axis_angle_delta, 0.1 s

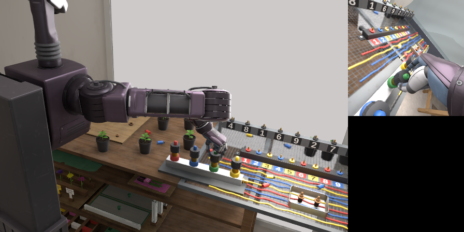R 456 -363 117, 1 1 -100, 35 -94 -1, 19, tips 11 18 104, 12 61 105, 5 38 52, -9 36 47, -18 35 43. Base. Camera -483 -734 773, 77 46 -45, 53 -84 5

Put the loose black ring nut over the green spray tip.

position: -0.1 -0.1 0.1; rotation: -0.01 0.02 -1.00 25.5; gripper: 0.4; thumb: 0.5 1.3 -0.2; index: 0.2 -1.5 -0.3; middle: 0.0 0.0 0.1; ring: 0.0 -0.1 0.0; little: 0.0 0.0 0.0
base: 0.0 0.0 0.0
